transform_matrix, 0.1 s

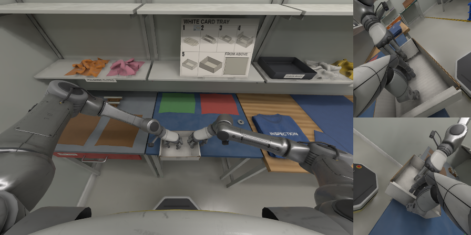R 465 -130 41, 0 -2 -100, -1 100 -2, 32, tips 16 37 134, 25 84 136, 7 85 135, -11 81 132. L 467 23 19, 0 0 -100, 0 100 0, 38, tips 14 -24 134, 25 -78 135, 6 -78 135, -11 -79 131. Base. Head 0 50. Camera 132 0 710, 64 0 -77, 0 -100 0
right matrix: -1.000 -0.005 -0.005 0.465 -0.005 1.000 -0.017 -0.130 0.005 -0.017 -1.000 0.041; gripper: 0.032; thumb: 0.016 0.037 0.134; index: 0.025 0.084 0.136; middle: 0.007 0.085 0.135; ring: -0.011 0.081 0.132
left matrix: -1.000 -0.005 -0.001 0.467 -0.005 1.000 -0.003 0.023 0.001 -0.003 -1.000 0.019; gripper: 0.038; thumb: 0.014 -0.024 0.134; index: 0.025 -0.078 0.135; middle: 0.006 -0.078 0.135; ring: -0.011 -0.079 0.131
base: 0.000 0.000 0.000
head: 0.001 0.873

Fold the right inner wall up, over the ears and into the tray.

right matrix: -1.000 -0.005 -0.006 0.465 -0.005 1.000 -0.018 -0.132 0.006 -0.018 -1.000 0.040; gripper: 0.028; thumb: 0.016 0.040 0.134; index: 0.025 0.083 0.135; middle: 0.007 0.084 0.135; ring: -0.011 0.080 0.132
left matrix: -1.000 -0.005 -0.001 0.467 -0.005 1.000 -0.006 0.023 0.001 -0.006 -1.000 0.017; gripper: 0.041; thumb: 0.014 -0.020 0.135; index: 0.025 -0.077 0.135; middle: 0.007 -0.077 0.135
head: 0.002 0.873
